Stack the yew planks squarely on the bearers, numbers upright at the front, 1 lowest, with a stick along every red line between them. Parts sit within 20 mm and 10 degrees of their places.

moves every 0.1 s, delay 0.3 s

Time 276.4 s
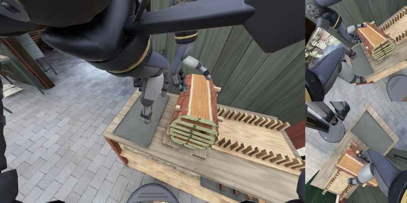C544 R536549325570566473439575523073t515503625i521591625m504591625r488591622l473593608e586503296 L500540293500600500464500407073t515497625i524409625m506410625r490460566l479461559e418506302 E500545

hold
R500500500
hold
hold
hold
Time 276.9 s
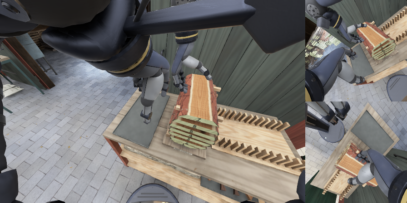C544 R536549325570566473439575523073t515503625i521591625m504591625r488591622l473593608e586503296 L500540293500600500464500407073t515497625i524409625m506410625r490460566l479461559e418506302 E500545

hold
hold
hold
hold
hold
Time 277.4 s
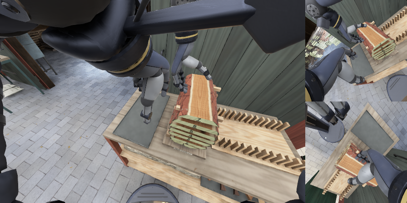C544 R536549325571566473439575523073t515503625i521591625m504591625r488591622l473593608e586503296 L500540293500600500464500407073t515497625i524409625m506410625r490460566l479461559e418506302 E500545

done
